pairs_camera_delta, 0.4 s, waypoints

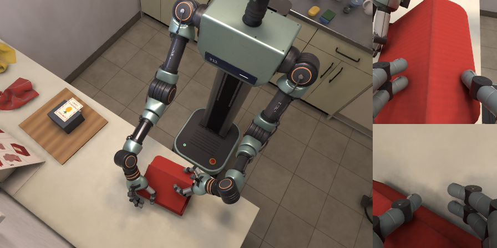R -174 340 1129, 28 85 44, -96 20 22, 30, tips 0 -24 145, 12 23 147, -12 23 147. L -18 231 1093, -72 -3 70, 43 -81 40, 63, tips 0 41 146, 12 -39 146, -12 -40 146. Base. Camera 1244, 8 -43 -90

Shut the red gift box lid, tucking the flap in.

R: position x=+1 y=-3 z=+4 rotation rx=+0.0 ry=+0.1 rz=+0.0 thumb thumb_x=+0 thumb_y=+0 thumb_z=+0 index index_x=+0 index_y=+0 index_z=+0 middle middle_x=+0 middle_y=+0 middle_z=+0 | L: position x=+0 y=+0 z=+0 rotation rx=-0.1 ry=+0.0 rz=+0.0 grip=-1 thumb thumb_x=+0 thumb_y=+0 thumb_z=+0 index index_x=+0 index_y=-1 index_z=+0 middle middle_x=+0 middle_y=+0 middle_z=+0 | base forward=+0 left=+0 turn_left=+0.0
